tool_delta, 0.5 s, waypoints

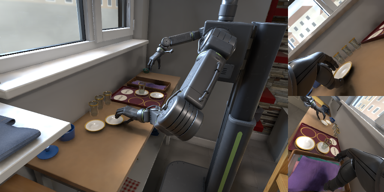R 97 363 1247, 0 100 0, -82 0 -58, 70, tips 13 -2 105, 20 80 106, 6 81 105, -8 34 55, -18 33 50. L -82 477 734, -55 79 27, 71 62 -34, 31, tips 12 -18 104, 17 -62 105, 3 -62 105, -10 -62 102, -23 -64 92. Base. Camera 514, 2 43 90, 100 -5 0

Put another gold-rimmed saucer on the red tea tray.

R500500500500500500499t500501500i500499500m500499500r500500500l500500500 L500505510500500500501t500501500i500500500r500500500l500499500 B500500500
